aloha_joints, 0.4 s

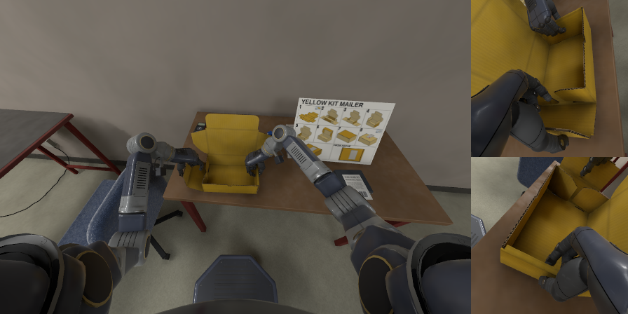R joints 25 50 -60 62 73 -85 -59, 494 -87 43, -19 -9 -98, 6 99 -10, 3, tips 13 28 123, 19 46 119, 6 46 63, -10 44 55, -22 42 50. L joints 36 29 -32 90 52 -95 -56, 481 180 96, 0 -3 -100, -43 90 -3, 43, tips 17 -2 123, 15 -77 125, 6 -44 70, -10 -41 63, -21 -40 57. Torso joints 610. Base. Head 0 52. Camera 107 0 665, 62 0 -78, 0 -100 0
[0.632, 0.509, -0.553, 1.562, 0.901, -1.666, -0.978, 0.45, 0.017, -0.002, 0.123, 0.015, -0.077, 0.125, 0.006, -0.044, 0.070, -0.010, -0.041, 0.063, -0.021, -0.040, 0.057, 0.440, 0.866, -1.042, 1.088, 1.278, -1.487, -1.026, 0.03, 0.013, 0.028, 0.123, 0.019, 0.046, 0.119, 0.006, 0.046, 0.063, -0.010, 0.044, 0.055, -0.022, 0.042, 0.050, 0.610, 0.000, 0.000, 0.000, -0.001, 0.899]

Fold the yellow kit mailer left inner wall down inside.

[0.644, 0.602, -0.509, 1.578, 0.965, -1.765, -0.937, 0.37, 0.015, -0.011, 0.125, 0.015, -0.077, 0.125, 0.006, -0.043, 0.073, -0.010, -0.041, 0.065, -0.022, -0.040, 0.058, 0.440, 0.856, -1.040, 1.068, 1.284, -1.479, -1.047, 0.00, 0.019, 0.062, 0.109, 0.021, 0.030, 0.109, 0.006, 0.045, 0.063, -0.010, 0.044, 0.056, -0.021, 0.042, 0.050, 0.609, 0.000, 0.000, 0.000, -0.001, 0.899]
